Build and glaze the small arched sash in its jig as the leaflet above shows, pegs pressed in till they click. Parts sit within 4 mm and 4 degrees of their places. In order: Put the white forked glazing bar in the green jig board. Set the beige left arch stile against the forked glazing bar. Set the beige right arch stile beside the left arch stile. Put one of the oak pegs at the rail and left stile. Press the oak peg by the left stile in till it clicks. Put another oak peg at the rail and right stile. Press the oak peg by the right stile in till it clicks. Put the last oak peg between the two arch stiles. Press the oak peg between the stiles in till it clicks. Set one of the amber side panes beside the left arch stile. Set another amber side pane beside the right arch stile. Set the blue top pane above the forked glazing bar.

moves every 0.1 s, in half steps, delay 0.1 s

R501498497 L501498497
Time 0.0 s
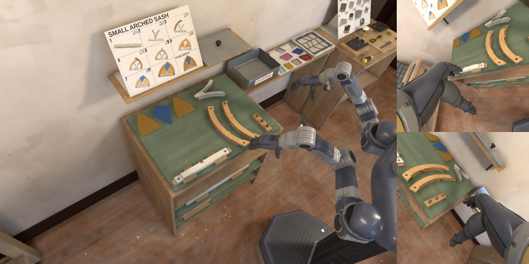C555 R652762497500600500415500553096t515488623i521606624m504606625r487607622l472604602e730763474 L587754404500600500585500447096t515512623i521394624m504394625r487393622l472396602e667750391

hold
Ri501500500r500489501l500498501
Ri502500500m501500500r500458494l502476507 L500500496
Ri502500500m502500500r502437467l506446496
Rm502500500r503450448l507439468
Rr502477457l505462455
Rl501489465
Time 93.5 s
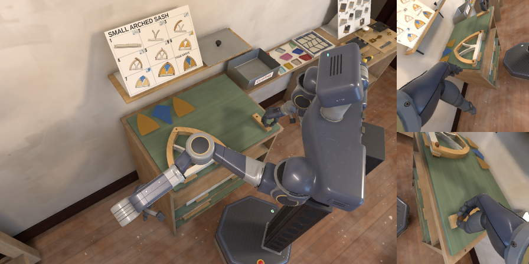C555 R617815485500600500402500518008t515534625i524557626m507559626r490540562l479539556e648760409 L468759343500600500473500404096t515512623i521394624m504394625r487393622l472396602e513691364

hold
R502492499
R502480499
R502468499
R500460500
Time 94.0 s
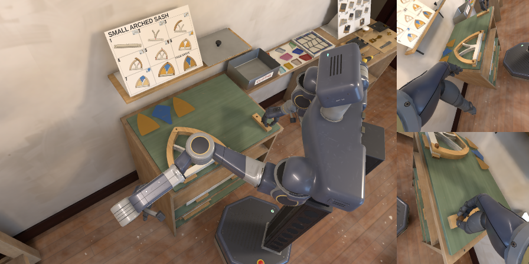C555 R617813485500600500402500518009t515534625i524557626m507558625r490541560l479540554e648760409 L468759343500600500473500404096t515512623i521394624m504394625r487393622l472396602e513691364

R500460500
R502464499
R502476499
R502490499
hold
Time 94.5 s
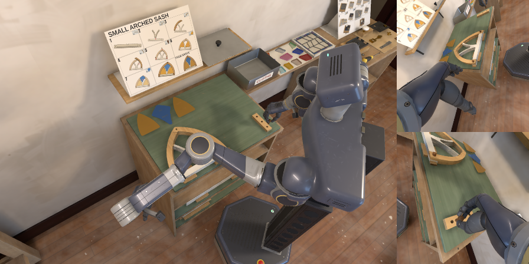C555 R617804485500600500402500518009t515534625i524557626m507558625r490541560l479540554e648760409 L468759343500600500473500404096t515512623i521394624m504394625r487393622l472396602e513691364

hold
R472500497
R443500495
R421498494
R406498491
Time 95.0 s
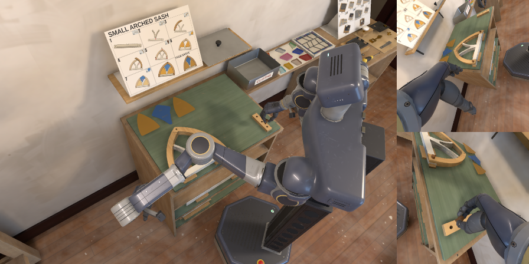C555 R611803485500600500402500518009t515534625i524557626m507558625r490541560l479540554e648760409 L468759343500600500473500404096t515512623i521394624m504394625r487393622l472396602e513691364

R400498492500500500500
R400498492t500507498i499496499m499496499r500501499l500500499
R402498491498500501500i500497499
R401498489
R399498490
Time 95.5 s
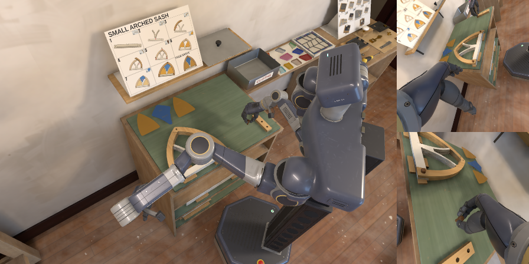C555 R584803483500600499402500518008t515534624i524557626m506558626r490542559l478540554e645763415 L468759343500600500473500404096t515512623i521394624m504394625r487393622l472396602e513691364

R400498492i499497499
R402498491t501508498r499500499l500501499
R402498491i499496499m500495498
R402498491498500501500r500501499
R400498492r500501499
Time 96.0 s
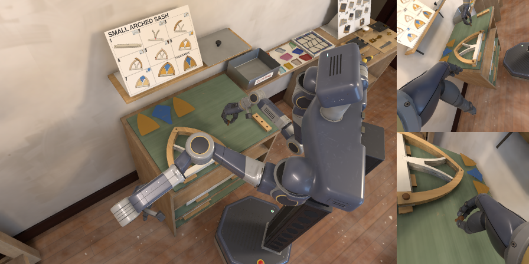C555 R555803481500600499402501518008t515535624i524557626m506558626r490542558l478541553e633768425 L468759343500600500473500404096t515512623i521394624m504394625r487393622l472396602e513691364

R399498490
R401498489
R402498491
R402498491
R400496492498500501500
